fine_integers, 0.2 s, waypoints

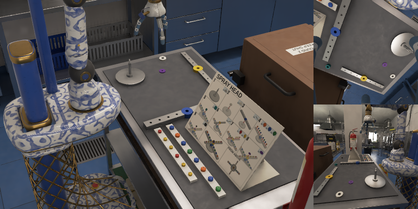R 396 -17 393, 0 0 -100, 0 100 0, 142, tips 0 -82 147, 71 41 147, -71 41 147. Base. Camera -229 -1447 1206, 32 72 -61, 91 -41 0
39600,-1713,39292,12,-31406,16,14210,0,-8183,14668,7070,4079,14674,-7070,4081,14674,0,0,0

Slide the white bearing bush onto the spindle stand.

39545,-1754,39320,9,-31418,2,14210,0,-8180,14669,7068,4078,14675,-7068,4079,14675,780,156,242
